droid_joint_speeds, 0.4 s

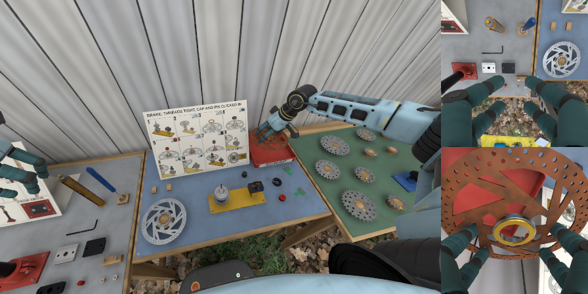R joints 98 63 -109 92 -86 57 97, 563 -314 925, 30 17 -94, -37 93 5, 81, tips 18 -49 131, 19 49 131, -19 40 132, -19 -41 132. L joints 148 82 -126 119 -73 105 -53, 369 351 1099, 0 0 -100, 0 -100 0, 24, tips 19 20 131, 19 -20 131, -19 -20 131, -19 20 131. Torso joints 699. Base. Camera 129 -16 1396, 64 -14 -76, -21 -98 0

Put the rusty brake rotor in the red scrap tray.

[-0.26, -0.26, -0.12, -0.58, 0.12, -0.26, -0.03, 0.42, 0.001, 0.038, -0.001, -0.001, -0.055, -0.003, 0.000, -0.058, -0.007, 0.000, 0.073, -0.008, 0.01, 0.00, 0.00, 0.00, 0.00, 0.01, 0.00, 0.79, 0.000, 0.000, 0.000, 0.000, 0.000, 0.000, 0.000, 0.000, 0.000, 0.000, 0.000, 0.000, -0.002, 0.000, 0.000, 0.000]
